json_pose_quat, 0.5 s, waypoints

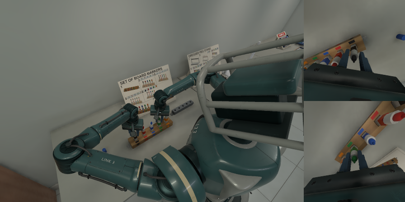R 405 4 104, 1 0 -100, 58 82 0, 21. L 402 184 103, 0 0 -100, 59 80 0, 30. Base. Camera -17 331 811, 59 -38 -71, -54 -84 0
{"right": {"position": [0.405, 0.004, 0.104], "rotation": [0.004, 0.304, 0.953, 0.000], "gripper": 0.021}, "left": {"position": [0.402, 0.184, 0.103], "rotation": [0.001, -0.313, -0.950, 0.001], "gripper": 0.030}, "base": [0.000, 0.000, 0.000]}

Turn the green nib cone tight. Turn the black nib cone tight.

{"right": {"rotation": [0.000, -0.080, 0.997, 0.002], "gripper": 0.036}, "left": {"position": [0.402, 0.183, 0.103], "rotation": [0.004, 0.242, -0.970, 0.001]}}
